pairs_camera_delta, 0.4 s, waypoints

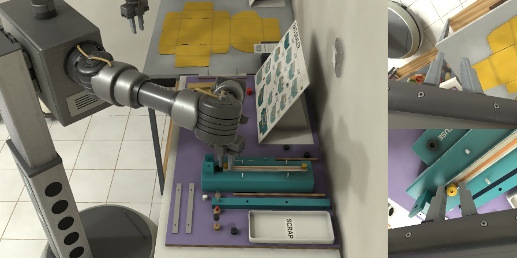R 102 111 1511, 6 76 65, 86 29 -41, 22. L -238 -426 2031, 6 76 65, 73 -48 49, 28. Base. Camera 1973, -6 -76 -65

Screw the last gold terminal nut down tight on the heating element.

R: position x=+0 y=+0 z=+0 rotation rx=-3.3 ry=-43.6 rz=-37.1 | L: position x=+0 y=+0 z=+0 | base forward=+0 left=+0 turn_left=+0.0
